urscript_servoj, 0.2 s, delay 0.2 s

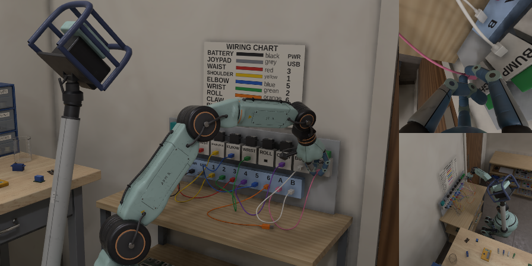R joints 35 21 65 24 55 -42, 608 -319 167, 52 -10 -85, 86 5 52, 17, tips 0 28 103, 11 0 145, -10 0 145. Torso joints 48. Base. Camera -941 -801 652, 83 51 -22, 53 -85 1
servoj([0.6191, 0.3601, 1.1271, 0.4150, 0.9658, -0.7400])
rq_move(225)
set_thumb([0.000, 0.028, 0.103])
set_index([0.011, 0.000, 0.145])
set_middle([-0.010, 0.000, 0.145])
set_torso([0.048])
set_base([0.000, 0.000, 0.0000])

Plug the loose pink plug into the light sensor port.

servoj([0.6017, 0.4026, 1.0536, 0.3956, 0.9845, -0.7072])
rq_move(197)
set_thumb([0.000, 0.028, 0.101])
set_index([0.011, 0.017, 0.149])
set_middle([-0.015, 0.019, 0.150])
set_base([0.000, 0.000, -0.0001])
